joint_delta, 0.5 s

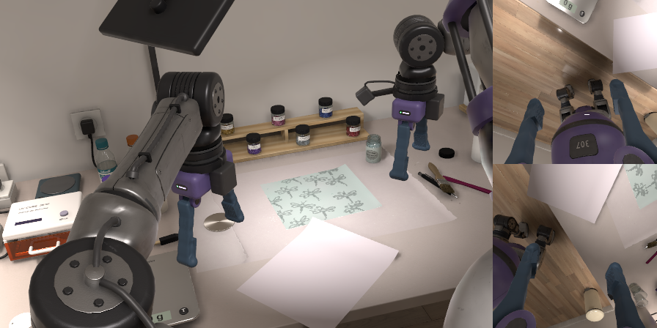R joints 17 119 -2 125 122 -87 29, 310 -408 1029, 0 0 -100, 0 -100 0, 100. L joints 111 1 -89 70 110 -98 71, 477 -49 1048, 0 0 -100, 0 -100 0, 100. Torso joints 149. Camera 46 442 1519, 51 -71 -49, -83 -55 -9

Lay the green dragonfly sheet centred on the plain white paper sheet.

R512481489470476513495500 L501499500499500499500500
